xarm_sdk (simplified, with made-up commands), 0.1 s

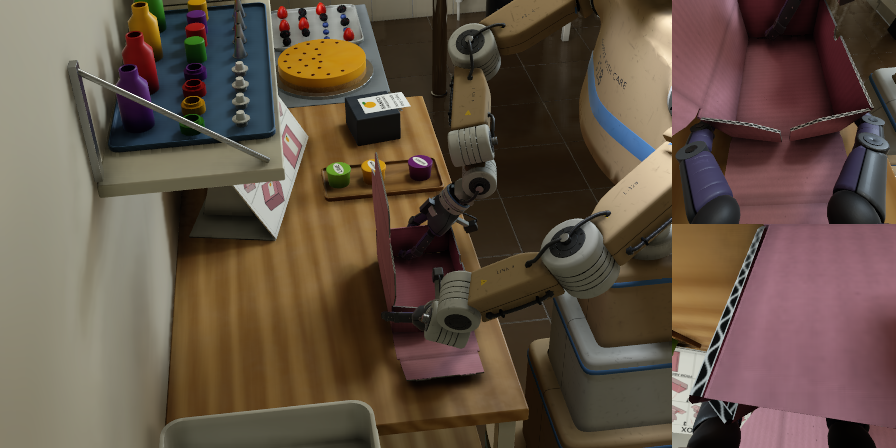R 454 -106 25, 61 -15 -78, 10 99 -11, 7, tips 0 -13 145, 0 11 145. L 434 109 39, -1 -81 -59, -100 2 0, 126, tips 0 85 139, 0 -85 140. Base. Camera 660 1454 1237, -4 -81 -59, -99 9 -6
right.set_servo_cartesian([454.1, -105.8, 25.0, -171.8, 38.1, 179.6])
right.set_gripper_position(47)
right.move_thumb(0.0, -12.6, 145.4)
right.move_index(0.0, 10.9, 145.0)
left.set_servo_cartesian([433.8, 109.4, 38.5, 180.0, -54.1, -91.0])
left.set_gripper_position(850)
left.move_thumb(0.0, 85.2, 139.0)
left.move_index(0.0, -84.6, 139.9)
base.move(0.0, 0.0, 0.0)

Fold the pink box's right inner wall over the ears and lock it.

right.set_gripper_position(2)
right.move_thumb(0.0, 0.5, 140.0)
right.move_index(0.0, -6.3, 137.2)
left.set_servo_cartesian([433.7, 109.4, 38.5, 180.0, -54.1, -91.0])
left.move_thumb(0.0, 84.4, 139.5)
left.move_index(0.0, -82.9, 140.9)
